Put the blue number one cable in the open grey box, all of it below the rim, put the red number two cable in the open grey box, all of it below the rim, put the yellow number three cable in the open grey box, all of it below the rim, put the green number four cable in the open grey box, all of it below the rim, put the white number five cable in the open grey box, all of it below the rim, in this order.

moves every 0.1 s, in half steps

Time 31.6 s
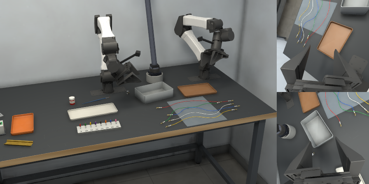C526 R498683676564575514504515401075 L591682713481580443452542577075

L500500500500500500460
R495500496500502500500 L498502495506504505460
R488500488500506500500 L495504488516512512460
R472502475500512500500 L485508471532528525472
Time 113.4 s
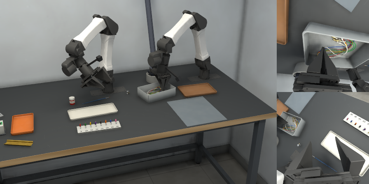C526 R456684659563574475452512413075 L526713702481598509415488448001

L509512504504500497500
L512500503503500499500
L513482502496500503500
L513452500489500508500
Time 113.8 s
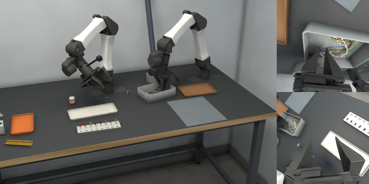C526 R456684659563574475452512413075 L526713702481598509415489448018

L515414496481500515500
L518374486471500524500
L522348473463496526522
L534348452462488524500
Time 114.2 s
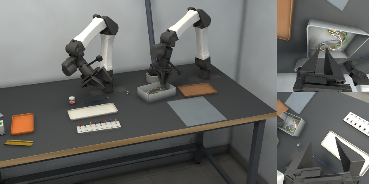C526 R456684659563574475452512413075 L527701701472596500417476450031

L549364432465480516500
L556388407470472507500
L557406392474468503500
L552426398478470500500
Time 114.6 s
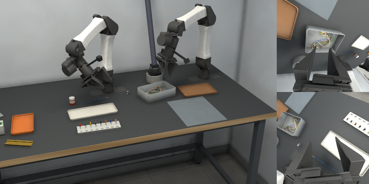C526 R456684659563574475452512413075 L532686692466593485424463446040

L545446417483476498500
L532468444
L520488468496490494500
hold
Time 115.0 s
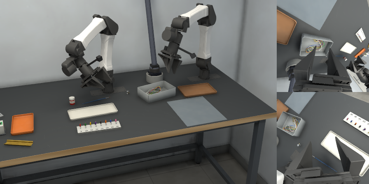C526 R456684659563574475452512413075 L537678683467591474431458441040

hold
hold
hold
hold
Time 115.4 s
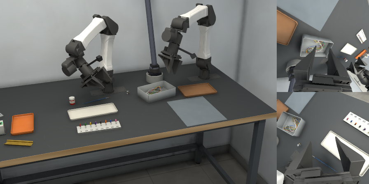C526 R456684659563574475452512413075 L537679683468591475431460441040

hold
hold
hold
hold
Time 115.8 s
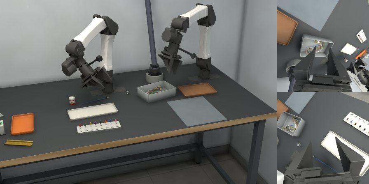C526 R456684659563574475452512413075 L537679683468591475431460440040

hold
hold
hold
hold
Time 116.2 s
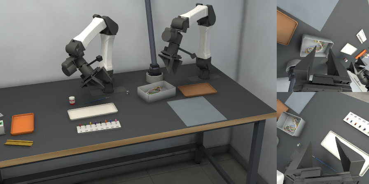C526 R456684659563574475452512413075 L537679683468591475431460440040

done
